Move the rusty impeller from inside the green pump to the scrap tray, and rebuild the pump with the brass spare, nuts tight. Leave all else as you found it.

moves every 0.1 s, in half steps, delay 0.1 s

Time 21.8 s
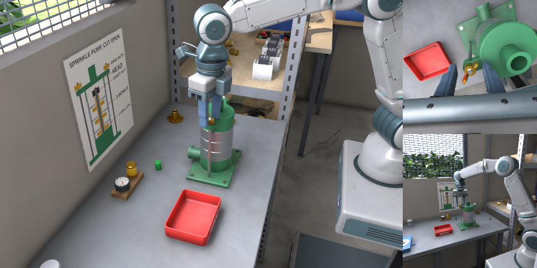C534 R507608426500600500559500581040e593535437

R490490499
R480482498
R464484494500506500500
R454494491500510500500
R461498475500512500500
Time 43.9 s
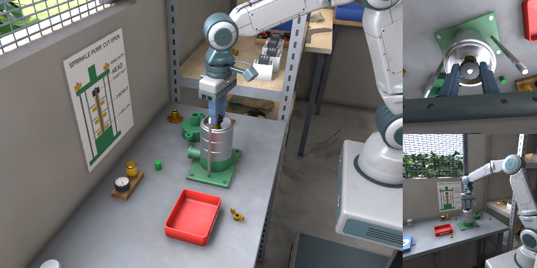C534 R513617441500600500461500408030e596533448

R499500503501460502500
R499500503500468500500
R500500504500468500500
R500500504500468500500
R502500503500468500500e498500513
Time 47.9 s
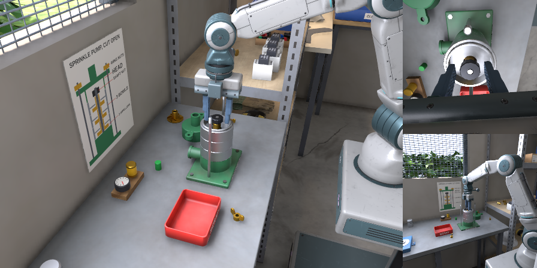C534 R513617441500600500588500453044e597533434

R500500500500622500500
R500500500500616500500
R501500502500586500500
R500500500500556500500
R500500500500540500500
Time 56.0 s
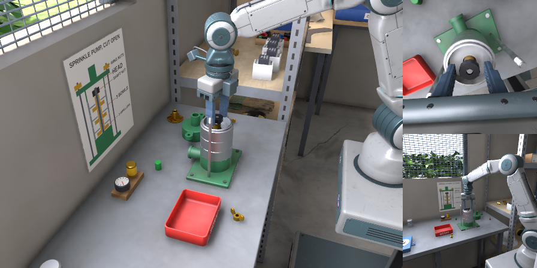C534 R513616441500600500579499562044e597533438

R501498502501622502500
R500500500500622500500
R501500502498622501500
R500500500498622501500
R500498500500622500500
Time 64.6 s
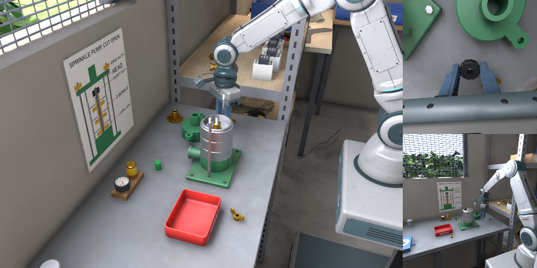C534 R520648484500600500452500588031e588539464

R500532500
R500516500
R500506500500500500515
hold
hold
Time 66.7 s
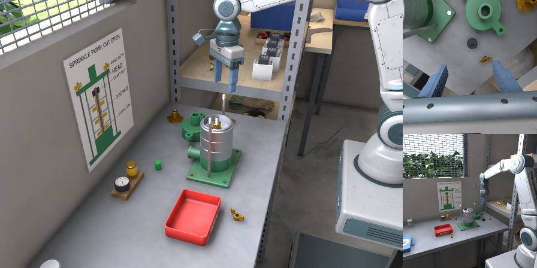C534 R520607480500600500453500588092e603531457

R486438417500502500516
R481470401499502498500
R480498395
R481528394500504500500
R483548400
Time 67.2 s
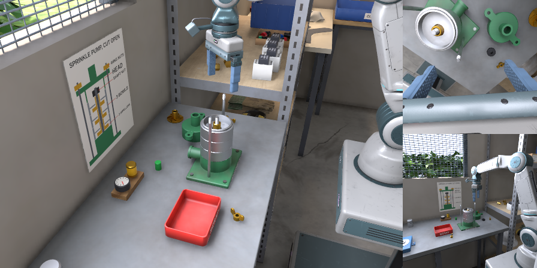C534 R515601456500600500455500589108e602530450

R485566415
R487576433499502498500
R492578460
R497572483
R502556499
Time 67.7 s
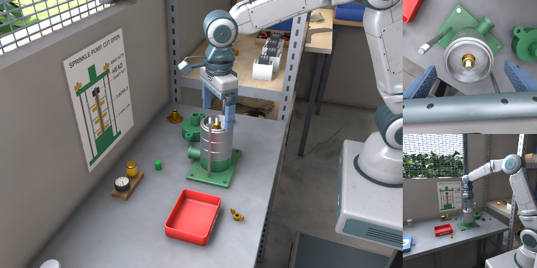C534 R513619441501600501456500590108e596533448

R501536502
R500516500
R500506500
hold
R500500500500500500460
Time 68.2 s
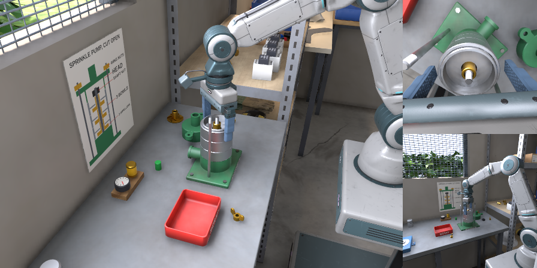C534 R513624441501600500456500590108e594534448

R500500500500500500460
R500500500500500500460
R500500500500500500490
R500500500501500502490
R500500500501500502490
hold
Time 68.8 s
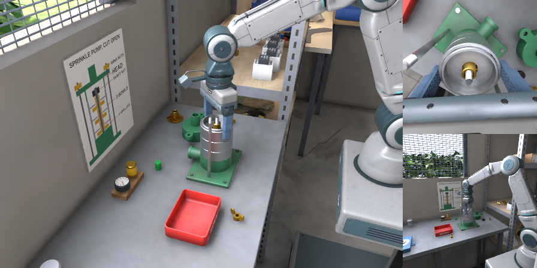C534 R513624441500600501456500590089e594534448

hold
hold
R500500500500500500500
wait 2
R500478500
R502452499
R502420499
R503400501
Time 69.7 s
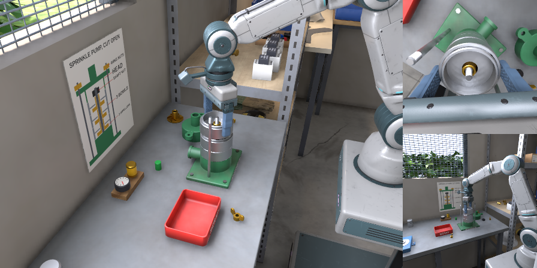C534 R513618441500600501456500590089e597532447

R507398507
R513410518
R531426542
R548442566
R563464583
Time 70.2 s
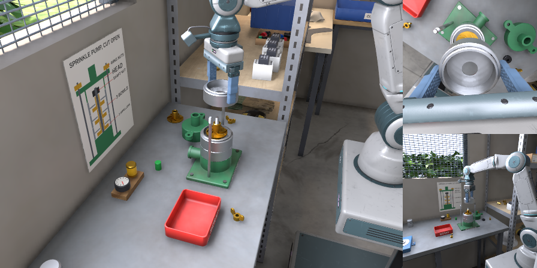C534 R517595447500600501456500590089e606529448

R568488587500498500500
R565518586
R560542581
R549568568
R539586551
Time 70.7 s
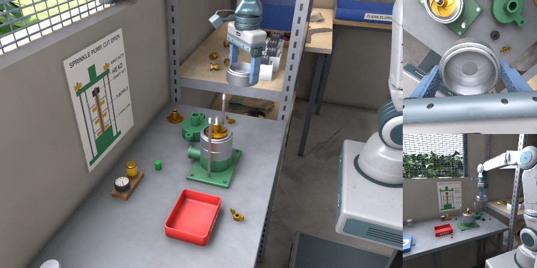C534 R533598468500600500455500589089e618526449

R527602535
R515608521
R506612510
R502612503
R501614502
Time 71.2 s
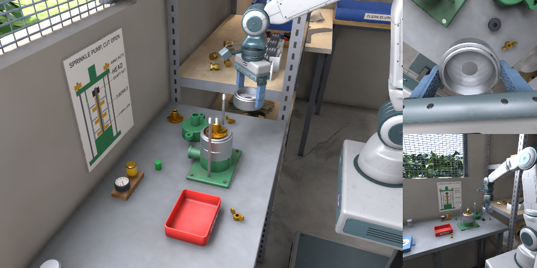C534 R538625474500600500455500589089e612527452

R498610501
R500594500
R500574500
R500552500
R500534500
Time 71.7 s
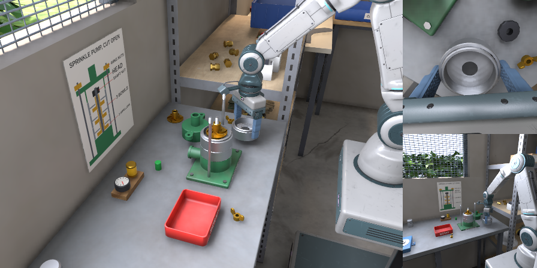C534 R538649474500600500455500589089e600532457

R500514500
R502504499500500500520
hold
R500502500
hold
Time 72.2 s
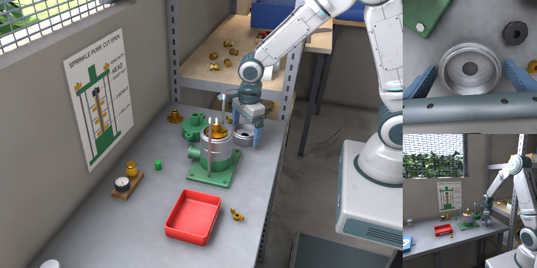C534 R538652474500600500455500589109e599533458

hold
hold
R500476500
R500448500
R499414498
R498394497500500500485
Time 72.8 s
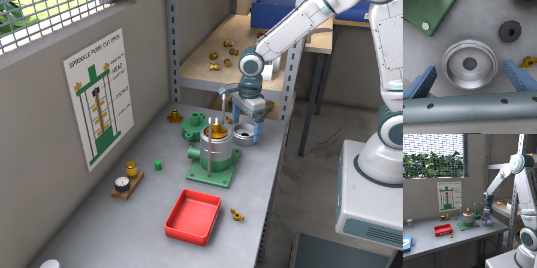C534 R538643474500600500455500589109e604530455

R493384488
R486384478500500500473
R474390466
R468394456500500500480
R459402445
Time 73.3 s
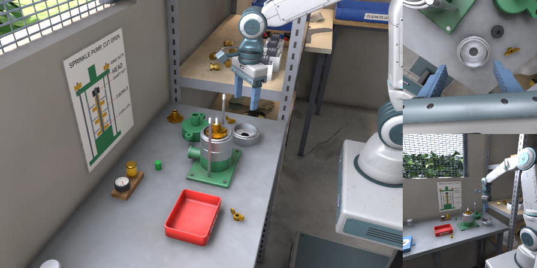C534 R533615468500600501455499589053e614527450

R455408439499500498487
R447422429
R441440424
R440474422
R443510427
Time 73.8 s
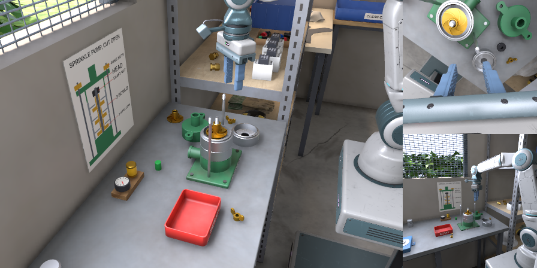C534 R520597450501600500455500589040e607529448

R454556441498502501500
R467588459
R484602477
R493596493
R499570498
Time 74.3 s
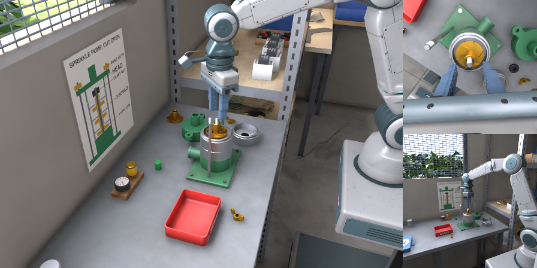C534 R513617441500600500456500590040e596533447

R500544500
R500520500
hold
hold
R501498502500500500460
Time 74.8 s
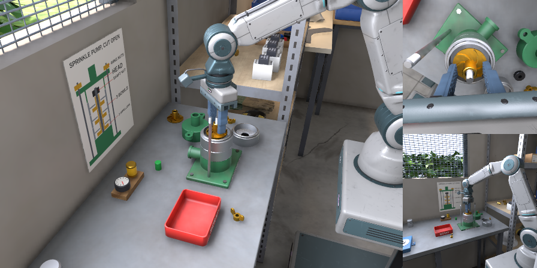C534 R513623441500600500456500590040e595534448

hold
R500500500
hold
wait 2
R500478500
R500452500
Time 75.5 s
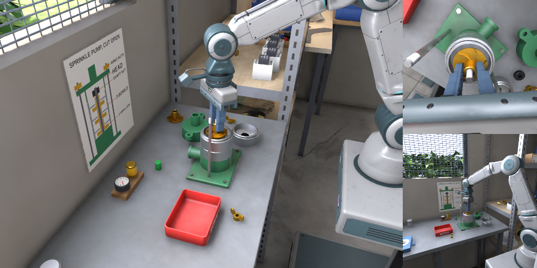C534 R513622441500600500456500590020e595533448

R503428501
R507422500
R529428498
R556446496
R583482493
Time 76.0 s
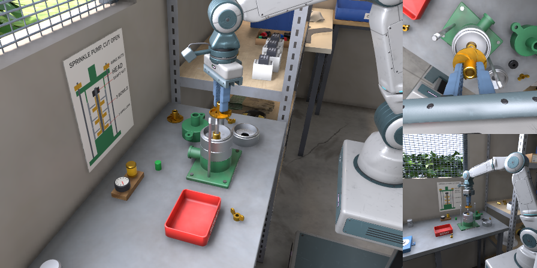C534 R518605441500600500456500590020e604529446

R592520492
R583560493
R567586494502498499500
R549604495
R536610497
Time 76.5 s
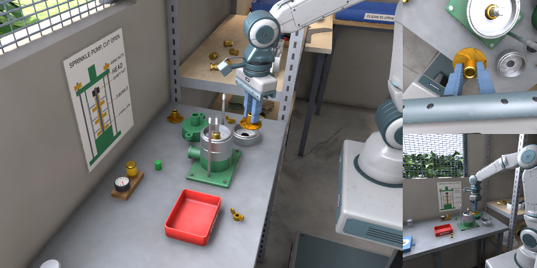C534 R537620439500600501455499589020e617526444

R523614500
R514614500
R507602500
R503584498
R502558499
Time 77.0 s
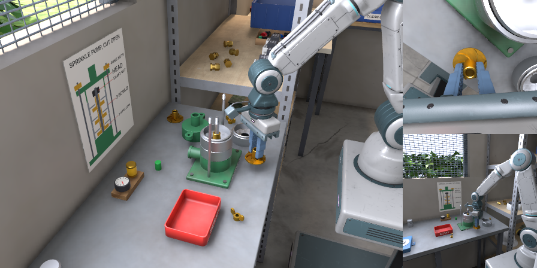C534 R541647439500600500455500589020e605529446

R502538499
R500516500
R500506500500500500520
hold
hold
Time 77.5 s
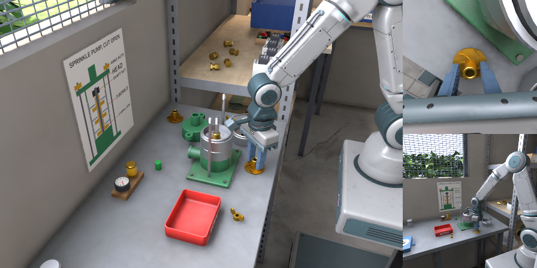C534 R541652438500600500455500589040e602530446

R501498502
hold
hold
hold
R500478500
R500454500
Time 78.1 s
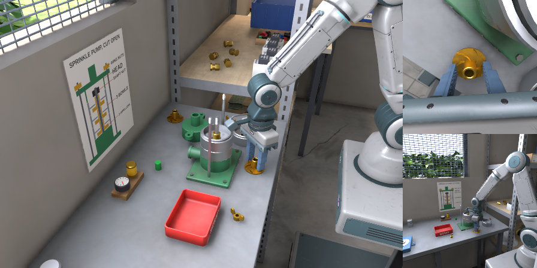C534 R541652439500600500455500589040e603530446

R500422500
R500402500500500500506
R497390499
R493388500500500500522
R482390502
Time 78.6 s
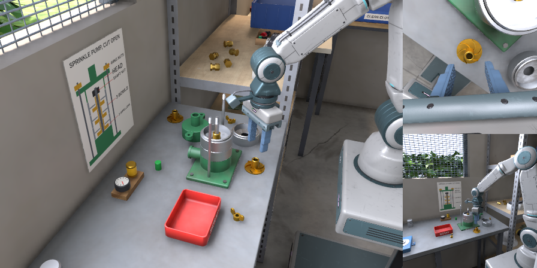C534 R541630439500600501455499589061e617526444

R472392504500500500522
R460396504
R449402506499500498518
R436414507
R424432507
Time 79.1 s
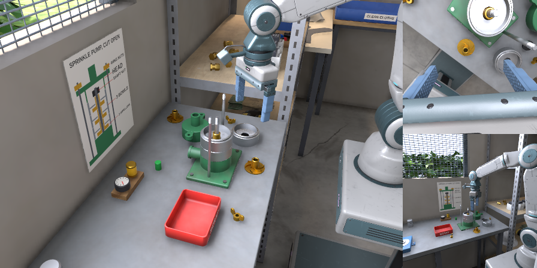C534 R531603439500600500455500589108e616526445

R424470507500502500500
R430510506
R445556506
R460588504
R478608502
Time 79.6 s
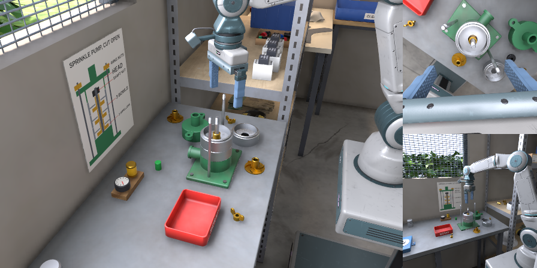C534 R515603441501600500456500590108e600531447

R488610500
R496600500
R500586500
R500562500
R500538500
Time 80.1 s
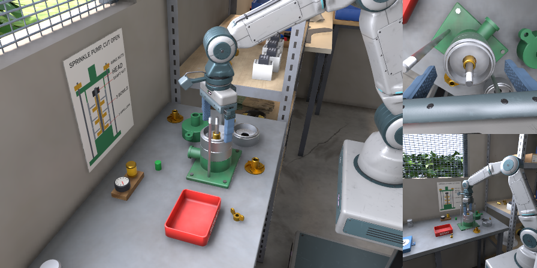C534 R513628441500600500456500590108e592535448

R500518500
hold
hold
R500498500500500500460
R500498500500500500460
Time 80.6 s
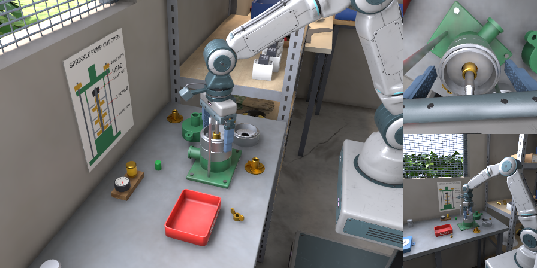C534 R513632441500600500456500590103e592535448

R500500500500500500460
R500500500500500500490
R500500500500500500490
R500500500500500500490
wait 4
R500478500
R502454499
R502422499
R503402501
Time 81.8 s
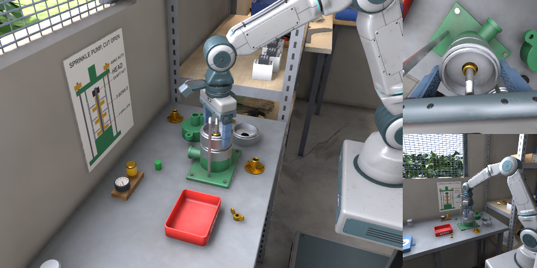C534 R513626441500600500456500590089e595534448

R501390502
R502390503
R509396511
R519406523
R537428548
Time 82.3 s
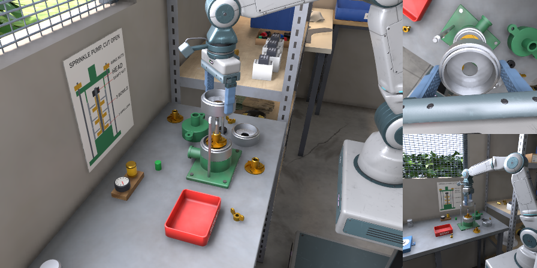C534 R514599442500600500456500590089e602530447

R552452569
R563482583
R567506585500498500500
R562532581
R557552573
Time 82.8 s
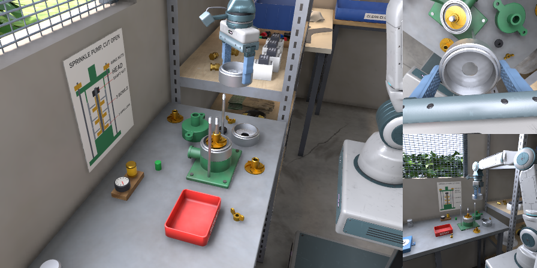C534 R528593460500600500455500589089e616526448

R543576558
R529592539
R514604519
R504608507
R500608500
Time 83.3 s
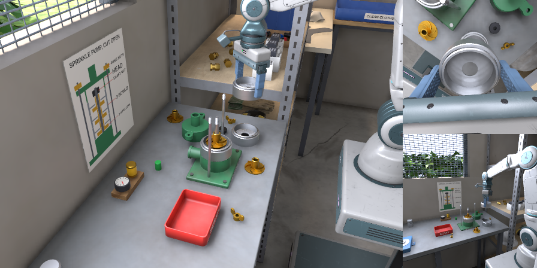C534 R536615471500600500455500589089e615526450

R500602500
R500582500
R500558500
R499530498
R500510500
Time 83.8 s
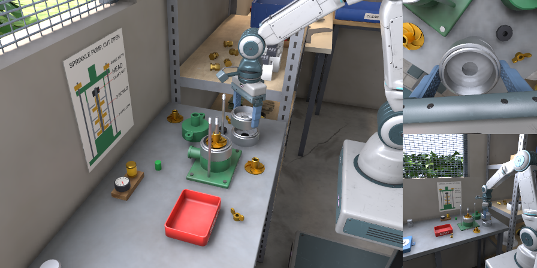C534 R536636471500600500455500589089e607529454

hold
hold
hold
R505508508
R508518516
R509526518
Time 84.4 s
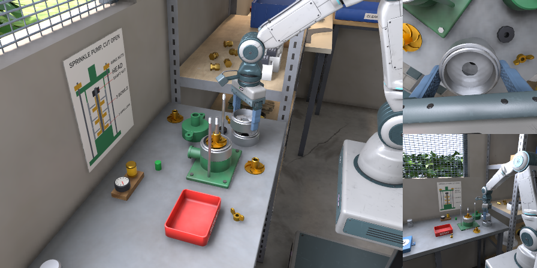C534 R537638472500600500455500589089e607529454

R506528513
R504526507
R502520503
R501512502
R500504500500500500520
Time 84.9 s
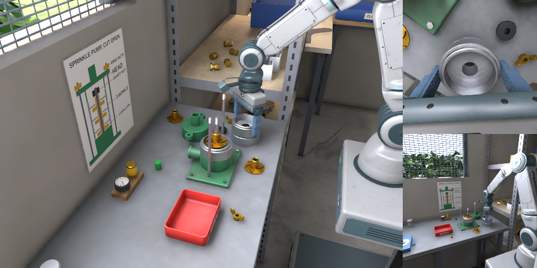C534 R538644474500600500455500589089e604530456

hold
hold
hold
hold
hold
R500480500
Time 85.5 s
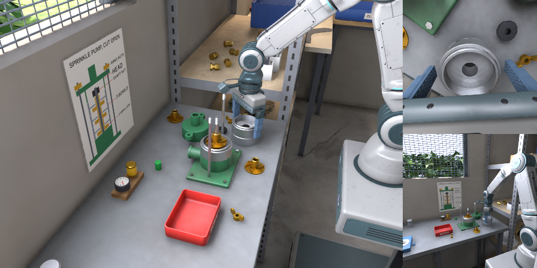C534 R538644474500600500455500589109e604531456

R500456500
R498430497
R495418492500500500487
R486408481
R477402467500500500481
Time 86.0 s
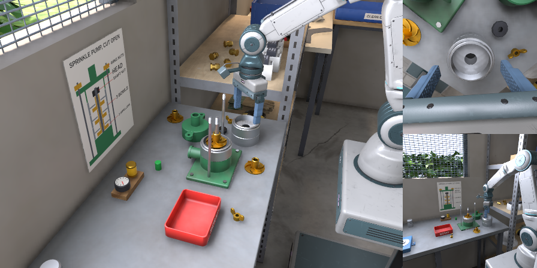C534 R537627473500600500455500589096e611528452

R468402456
R464408449500500500481
R462414446
R459418441500500500483
R452426434
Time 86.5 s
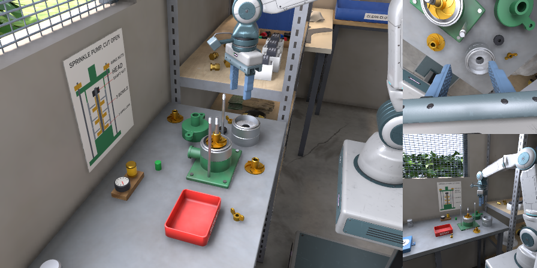C534 R527604460500600500455499589040e613527449

R447442429
R448474431
R455508439
R463550452500502500500
R471582464
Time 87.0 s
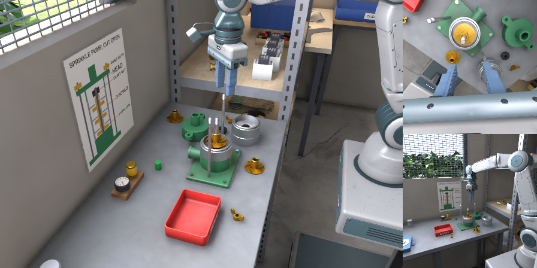C534 R515600444500600501455499590040e602530447

R482602478
R490606487
R497600495
R499586498
R501560502
